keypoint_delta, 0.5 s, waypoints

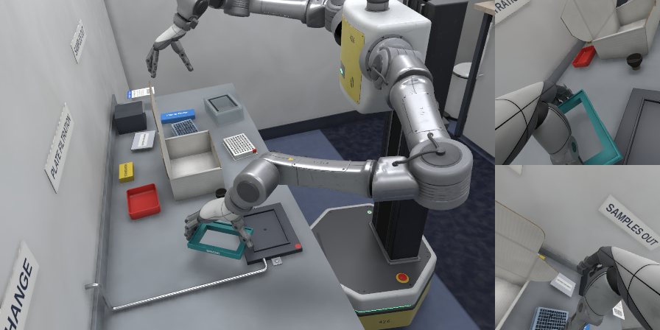R -295 484 1243, 0 100 0, -100 0 -9, 104, tips 9 -10 133, 25 112 135, 7 113 135, -11 113 131. L -126 704 687, -1 100 -1, 94 1 -34, 104, tips 7 25 127, 25 -126 126, 7 -126 127, -11 -126 124. Base. Camera 769, -5 58 81, 100 9 0

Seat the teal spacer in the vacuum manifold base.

R500500500500501500500500500 L566501541460500445544500559t497485506i499507502m500506502r500503501 B500500500
